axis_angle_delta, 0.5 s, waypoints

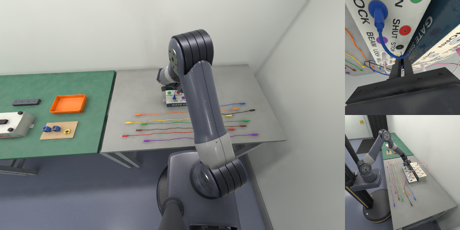R 581 83 96, 35 -57 -74, 85 52 0, 11. Base. Camera 8 156 740, 50 1 -87, 3 -100 0

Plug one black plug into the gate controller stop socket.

position: 0.0 0.0 -0.3; rotation: 0.93 0.11 -0.35 0.1; gripper: 0.0
base: 0.0 0.0 0.0
